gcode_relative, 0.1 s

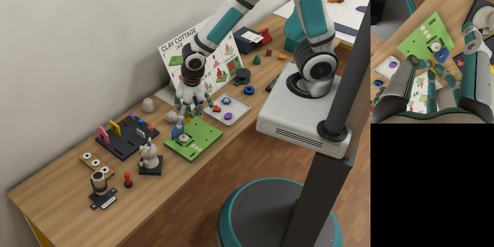R 413 197 154, 6 -1 -100, 97 -25 6, 11, tips 0 -12 144, 89 -29 145, 9 10 145, -9 10 145, -89 -29 145. Base. Camera -31 1097 1083, 33 -64 -70, -89 -46 0

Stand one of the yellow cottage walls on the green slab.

G91 G1 X-4.1 Y-3.0 Z-16.0 A0.0 B0.0 C0.0 S0.0
M100 (ring) 1.1 0.4 -0.4
